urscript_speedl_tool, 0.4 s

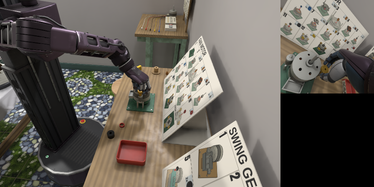R 4 469 598, 1 100 0, 94 -1 -34, 24, tips 12 21 105, 20 57 106, 5 57 106, -8 34 55, -18 33 50. Base. Camera 578, 0 63 78, 100 0 0

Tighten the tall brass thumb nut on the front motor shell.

speedl(in_tool([0.000, -0.001, -0.001, 0.01, 0.00, 0.20]), a=5)
rq_move(248)
set_thumb([0.006, 0.055, -0.021])
set_index([-0.005, -0.025, -0.009])
set_middle([-0.001, -0.023, -0.011])
set_ring([0.000, 0.000, -0.005])
set_little([0.001, 0.000, -0.005])
set_base([0.000, 0.000, 0.000])
